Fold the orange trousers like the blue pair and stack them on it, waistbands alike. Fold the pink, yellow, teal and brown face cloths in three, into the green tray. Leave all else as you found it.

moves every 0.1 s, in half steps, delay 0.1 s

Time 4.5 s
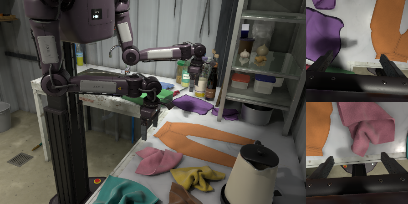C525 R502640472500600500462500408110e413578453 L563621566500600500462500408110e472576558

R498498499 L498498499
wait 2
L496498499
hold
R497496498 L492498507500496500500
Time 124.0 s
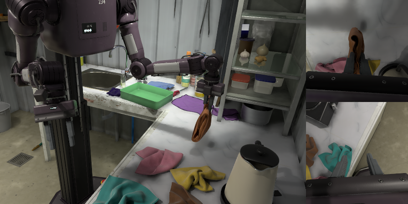C525 R438606393520591463402514483045e373582481 L566618490502600499585498448010e488585533

hold
hold
hold
hold
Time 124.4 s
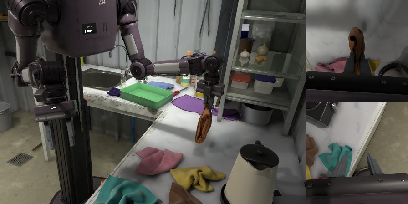C525 R439606393520591463402514483045e373582481 L566618489502600499585498448010e488585533

hold
hold
hold
hold
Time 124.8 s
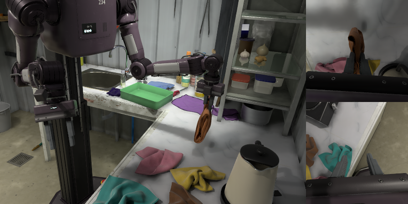C525 R438606393520591463402514483045e373582481 L566618489502600499585498448010e488585533

hold
hold
hold
hold
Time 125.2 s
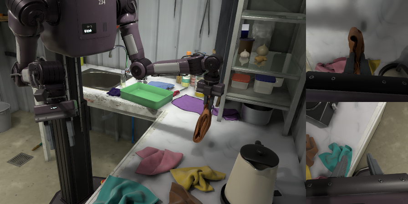C525 R438606393520591463402514483045e373582481 L566618489502600499585498448010e488585533

hold
hold
hold
hold
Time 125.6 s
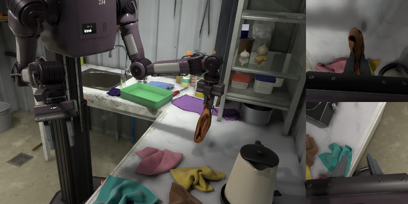C525 R439606393520591463402514483045e373582481 L566618489502600499585498448010e488585533

hold
hold
hold
hold
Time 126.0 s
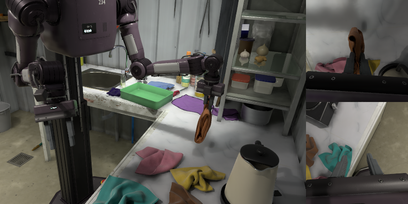C525 R438606393520591463402514483045e373582481 L566618489502600499585498448010e488585533

hold
hold
hold
hold
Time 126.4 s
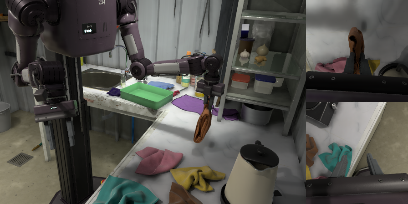C525 R438606393520591463402514483045e373582481 L566618489502600499585498448010e488585533

hold
L498498529498500499500
L497498556
L497498566500498497500
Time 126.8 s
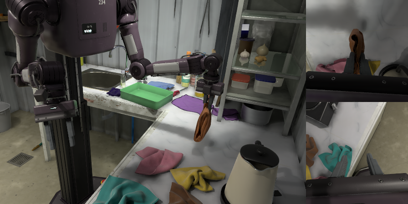C525 R439606392520591463402514483045e373582481 L566618495502600498585497448010e486587535

L498498564500498497500
L498498564500498497500
L498498562
L498498562500498497500
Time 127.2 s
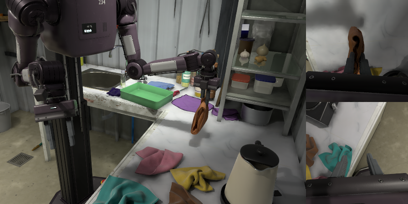C525 R438606393520591463402514483045e373582481 L566618509504600498586495449010e482588539

L498498562
L497500563
L498498562500498497500
L498498562
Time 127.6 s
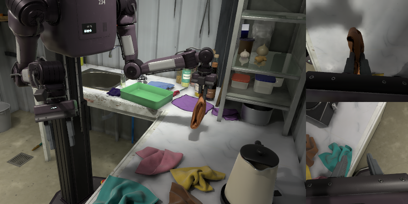C525 R439606393520591463402514483045e373582480 L566618523506600497587494450010e478589542

L497498563500498497500
L497498563
L495496562
L495496562500498497500
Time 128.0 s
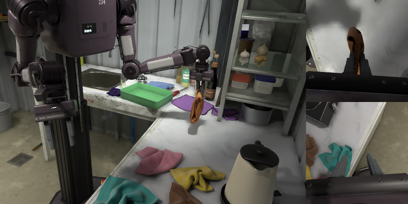C525 R439606393520591463402514483045e373582480 L565617537507600497587493451010e475590543

L494496564
L492496562
L494496561
L494496561498498499500
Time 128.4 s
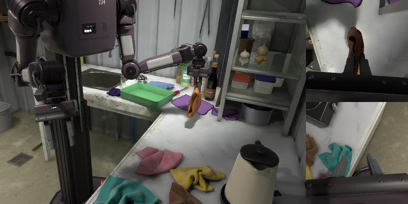C525 R439606393520591463402514483045e373582480 L564617551508600496587492452010e474590543

L494496564
L494496564
L494496564501498498500
L494498561
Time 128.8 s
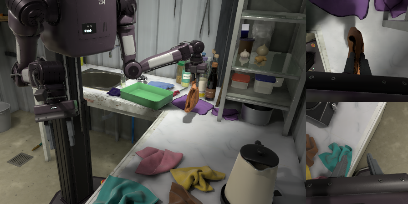C525 R439606393520591463402514483045e373582480 L563617565508600496588491453010e476590543

L494496561
L494494561500500497500
L494496564500498497500
L494496564
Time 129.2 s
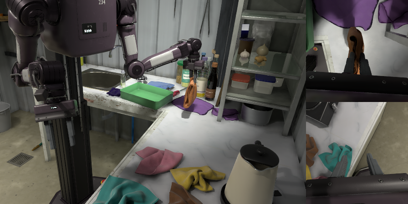C525 R439606393520591463402514483045e373582480 L562616579509599496588490454010e479589545

L492496562
L487494563
L483492565500498500500e519494512
L480490568e521494516
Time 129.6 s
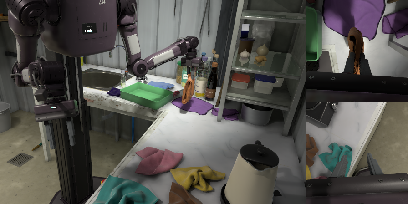C525 R439606393520591463402514483045e373582480 L560616593509599496588490454010e483588548

R496500499 L479490567502498501500e518494522
L479490567e516494528
L480492568500498500500e516492528
L480492568500498500500e522490527
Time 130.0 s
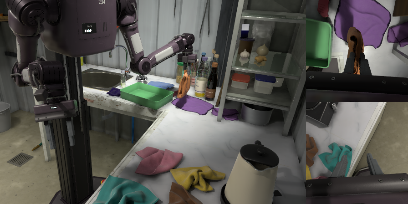C525 R438606393520591463402514483045e373582481 L556614609509600496589491455010e487587553

L479490567502498501500e526488525
L479490567e528486529
L479490567502498501500e527484534
L479490567e526480538
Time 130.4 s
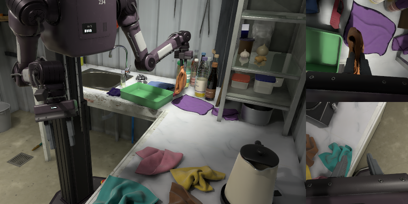C525 R439606393520591463402514483045e373582481 L552613624507600497590492456010e493584560

L479490567500498500500e523480543
L478494561502496501500e513482543
L477496556502498504500e505486542
L477498553500498503500e500486543
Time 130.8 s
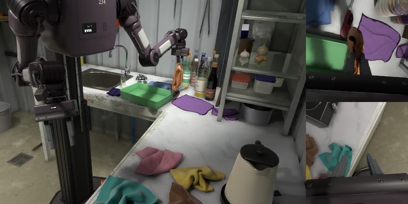C525 R439606393520591463402514483045e374582481 L548612638505600497590494457010e497580569

L476498554502498501500e495486542
L477496556503498502500
L476496554502498504500
L477498553
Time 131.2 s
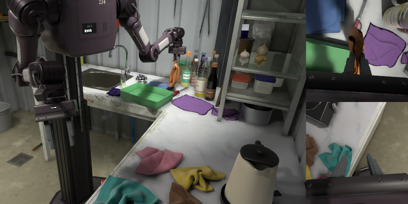C525 R438606393520591463402514483045e374582481 L543612650503600498591497458010e495576578

L477498553503496502500
L476496554
L474498553502498501500
L465500546
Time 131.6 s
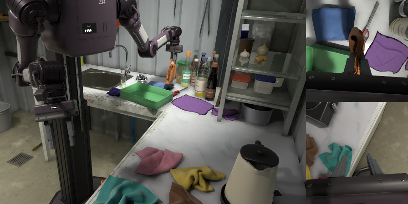C525 R439606393520591463402514483045e374582481 L538612662501600499592499460010e493571588

L455502539502500501500
L450504535
L449504536
L449504536
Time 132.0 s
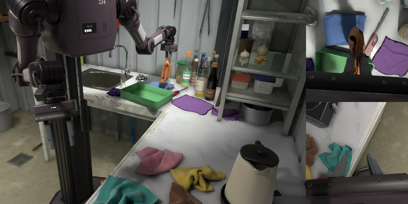C525 R438606393520591463402514483045e374582481 L528613671501600499591499460010e488570592

L449504536
L452504536
L452504536
L450504535
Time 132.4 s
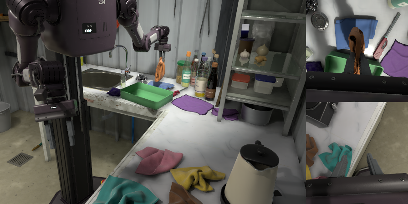C525 R438606393520591463402514483045e374582481 L517615679500600499591499460010e484567598

L450504535
L450504535
L454504533
L471502521
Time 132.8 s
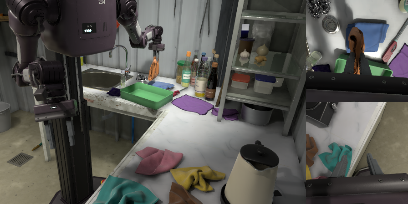C525 R438606393520591463402514483045e374582481 L507617687501600499591499460010e479562603

hold
hold
L501496496500498500500
hold
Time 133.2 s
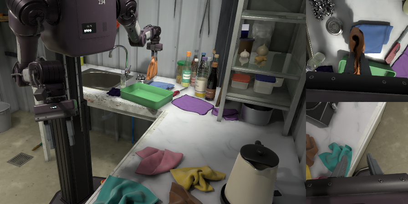C525 R438606393520591463402514483045e374582481 L506617688500600500592500460010e478562604

hold
L497498498
hold
hold
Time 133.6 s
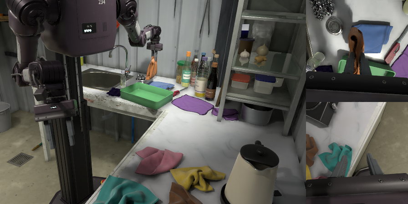C525 R438605393520591463402514483045e374582481 L506617688500600499592499460010e478562604

hold
hold
L498498499
hold
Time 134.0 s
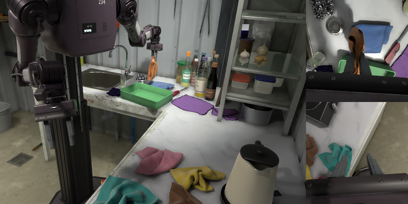C525 R438606393520591463402514483045e374582481 L506617688500600499592500460010e478562604

hold
hold
hold
hold
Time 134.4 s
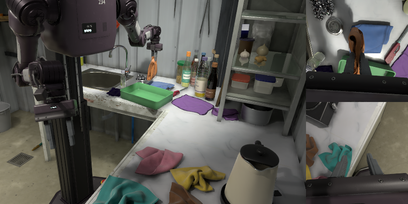C525 R438606393520591463402514483045e374582481 L506617688500600499592500460010e478562604

hold
hold
hold
hold
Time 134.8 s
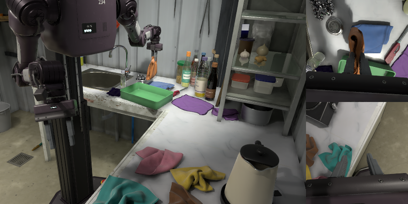C525 R438606393520591463402514483045e374582481 L506617688500600499592500460010e478562604

hold
hold
hold
hold
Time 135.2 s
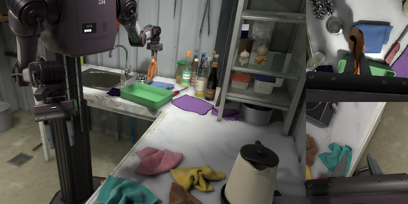C525 R438606393520591463402514483045e374582481 L506617688500600499592500460010e478562604

hold
hold
hold
hold
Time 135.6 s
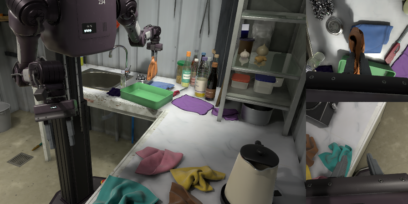C525 R438606393520591463402514483045e374582481 L506617688500600499592500460010e478562604

hold
hold
hold
hold
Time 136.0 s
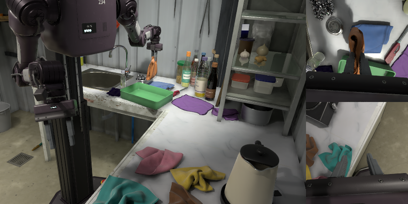C525 R438606393520591463402514483045e374582481 L506617688500600499592500460010e478562604

R498504499 L500502497
R498518499e497518498 L500516497e500514503
R498536499e497536498 L498532499e500534503
R498544499e497544498 L498540499e499542502
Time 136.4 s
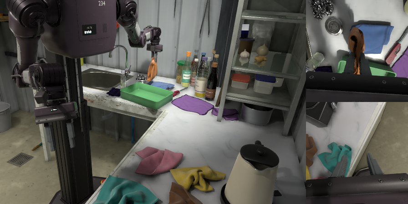C525 R438610393520591463402514483045e373586481 L505621688500600499592500460010e478566604

R500542497e497542498 L500540497e499540502
R498534496e500540497 L498534499e499538502
R497520498e500524497 L497518498e502522501
R498506499
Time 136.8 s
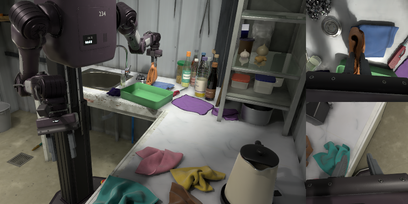C525 R438617393520591463402514483045e374594481 L505628688500600499592499460010e478574604

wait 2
L498498499
hold
L505500496
L512508491
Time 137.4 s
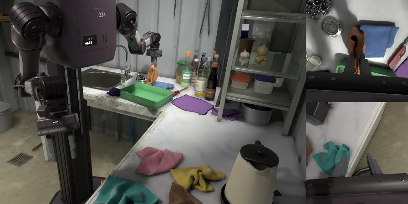C525 R438617393520591463402514483045e374594480 L506628688500600499592500460010e478573604

L517512491502500501500
L517512491502500504500
L519512489504500505500
L519512489504500505500
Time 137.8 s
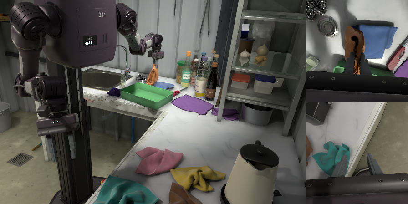C525 R438617393520591463402514483045e374594480 L510631687498600501592502460010e480574603

L519512489502498504500
L519512489502498504500
L517514491504500505500
L516516492504500505500
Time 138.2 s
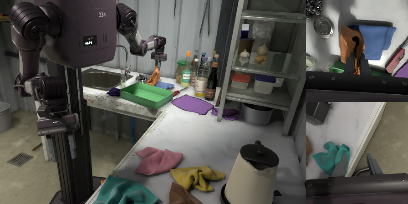C525 R438617393520591463402514483045e374594480 L514635685494600503592507460010e481575602

L516516492502500507500
L515516491502500507500
L515516491504500505500
L516516489504500505500
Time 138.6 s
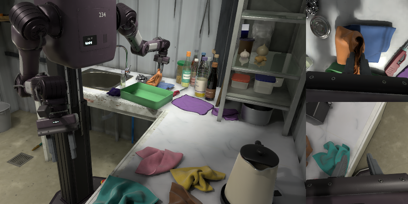C525 R438617393520591463402514483045e374594480 L518639683489599505591512460010e482574602

L516518489502500507500
L516518492504500505500
L511512496502498504500
hold
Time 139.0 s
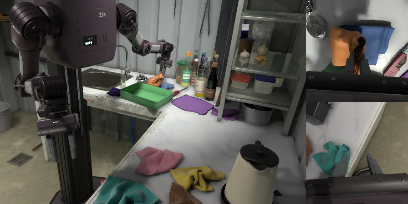C525 R438617393520591463402514483045e374594480 L522643682485599507590517461010e485573602

hold
L497496498
hold
L498498499502500501500
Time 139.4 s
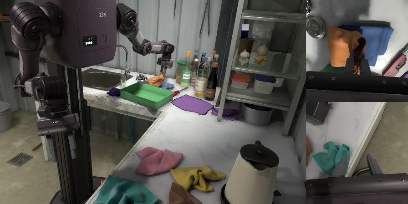C525 R438617393520591463402514483045e374594481 L522643682484599506591517461010e485573602

hold
hold
hold
L498498496
L496496495
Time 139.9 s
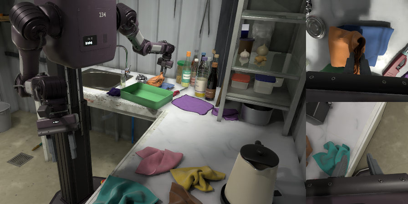C525 R439617393520591463402514483045e374594480 L522643682484598507590518461010e485573602

hold
hold
hold
L506508495500500503500
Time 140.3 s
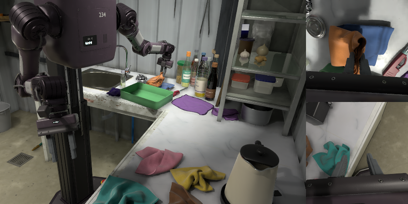C525 R438617393520591463402514483045e374594480 L522643681484598507590518461010e485573602

L513516493502500504500
L515518491504500505500
L513518493502500507500
L513518493502500507500
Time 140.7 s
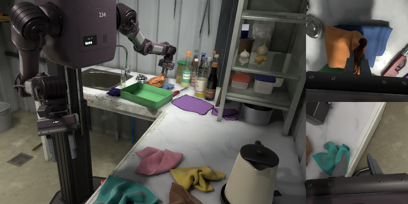C525 R439617393520591463402514483045e374594481 L525647680480598508590521461010e488570603

L513518493504500505500
L513520490504500505500
L512516491504500505500
L504506495502500504500
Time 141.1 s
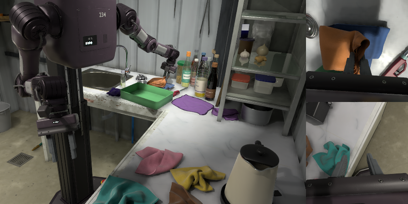C525 R438617393520591463402514483045e374594481 L528652679476597510588526461010e495565604

hold
hold
hold
hold
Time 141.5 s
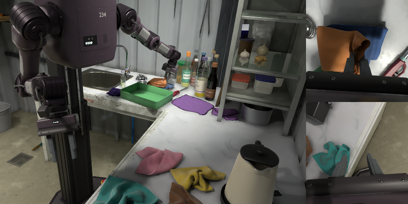C525 R439617393520591463402514483045e374594481 L529653679475596510588527462010e497563604

hold
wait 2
R497502498 L496496495e492516497
R497508498e497508498 Le484532495
R496518499e495518496 Le481540495
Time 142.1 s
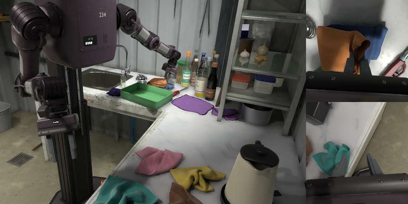C525 R439618393520591463402514483045e374595481 L529653678475596510588527461010e494567603

R497526500e494526498 L497496498e482546497
R498530499e497532498 Le484550495
R498532499e497534498 Le487546497
R498532499e497534498 Le491540498
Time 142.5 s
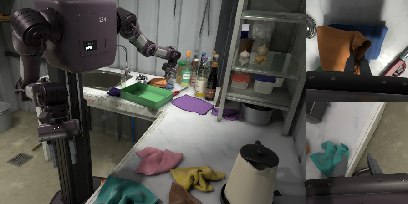C525 R438624393520591463402514483045e374602481 L529652678475596511588527461010e490578602

R497528498e497528498 L498498499e496534499
R497520498e497522498 Le498524499
R498512499e497512498 L498500499
hold
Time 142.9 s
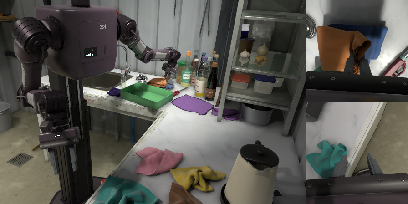C525 R438629393520591463402514483045e374607480 L529653678475596511588527462010e489584601

hold
hold
hold
L500508497502500504500
L502518497504500508500
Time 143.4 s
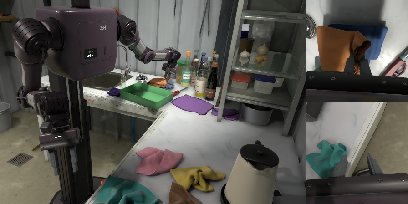C525 R438630393520591463402514483045e374607480 L529653678474596511588528462010e490584602

L505522496505500509500
L502522497504498508500
hold
L495512496500500500500
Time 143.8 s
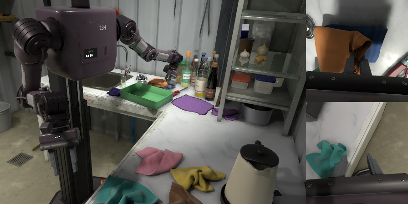C525 R438630393520591463402514483045e374607480 L530656678468594514586535463011e494579603

L497512498
hold
hold
hold
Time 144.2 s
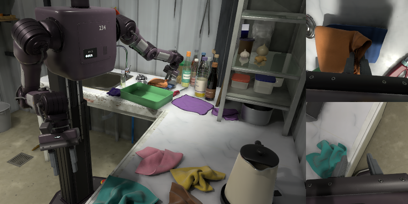C525 R438630393520591463402514483045e373607480 L530656678468594514586535463011e494579603

hold
hold
hold
hold
hold
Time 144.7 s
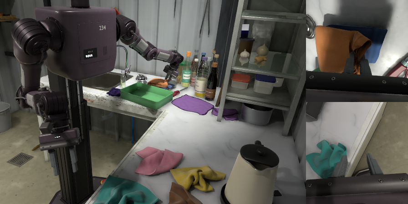C525 R438630393520591463402514483045e373607480 L530656678468594514586535463011e494579603

L498506493495500491500
L499500492492500484500
R497500500 L499494494491500483500
L499490494492500484500
